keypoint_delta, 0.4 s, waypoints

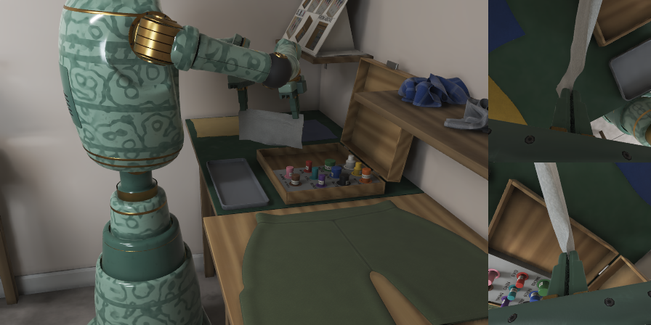R 169 467 1554, 17 99 1, 48 -9 87, 2. L -6 468 1656, 8 99 -11, -48 -6 -87, 2. Base. Camera 630, 0 38 92, 100 1 0

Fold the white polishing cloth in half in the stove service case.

R538502498518498516506498511 L519501463519498503507498498 B500500500
